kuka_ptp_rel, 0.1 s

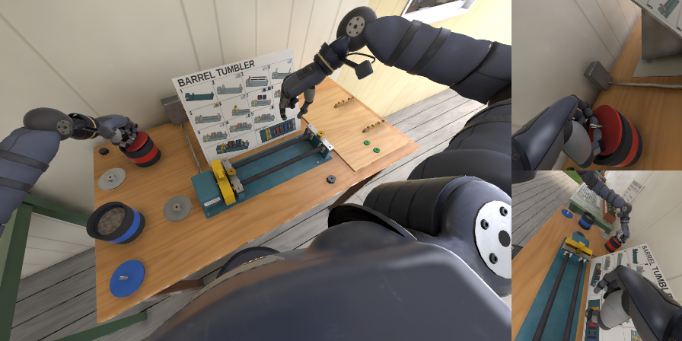R joints 115 80 -109 112 122 -67 -48, 431 -301 1041, 0 0 -100, 28 96 0, 17, tips 15 24 125, 16 69 126, 7 43 74, -9 40 66, -21 39 59. L joints 63 41 -60 84 65 -56 1, 660 185 930, 9 -2 -100, -82 57 -9, 0, tips 18 -35 105, 19 -54 107, 7 -45 64, -10 -43 57, -22 -41 51. Torso joints 690. Base. Camera 112 -30 1386, 47 -22 -85, -43 -90 0

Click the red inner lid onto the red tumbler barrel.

R: PTP_REL {A1 0.01, A2 0.06, A3 0.01, A4 0.03, A5 0.00, A6 -0.02, A7 -0.01}
R: GRIP(17.6)
L: PTP_REL {A1 0.00, A2 0.02, A3 0.00, A4 0.08, A5 -0.04, A6 -0.02, A7 0.06}
L: GRIP(11.0)
L: SET_index({index_x 0.8, index_y 1.2, index_z 0.8})
L: SET_middle({middle_x 0.0, middle_y 1.0, middle_z 4.0})
L: SET_ring({ring_x 0.0, ring_y -1.0, ring_z 1.0})
L: SET_little({little_x 0.4, little_y 1.7, little_z 4.8})
